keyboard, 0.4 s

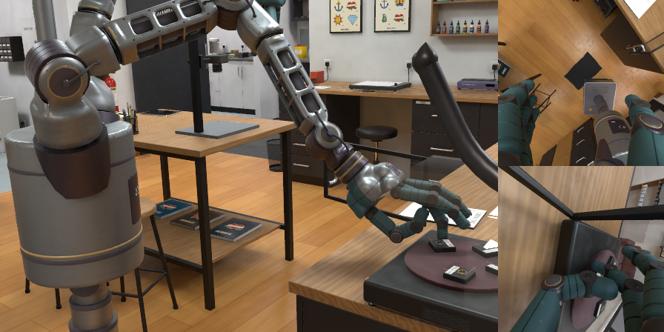R 407 536 1245, 67 68 -29, 63 -73 -27, 0, tips 0 42 164, 37 104 234, 0 36 235, -37 104 234. L 64 105 1931, 0 100 0, 11 0 -99, 202, tips 0 120 232, 37 -117 234, 0 -117 234, -37 -117 234. Camera 602, -1 26 97, 100 4 0

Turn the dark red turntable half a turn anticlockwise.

R> a1 f6 s1 middle 0 -7 -1 L> w1
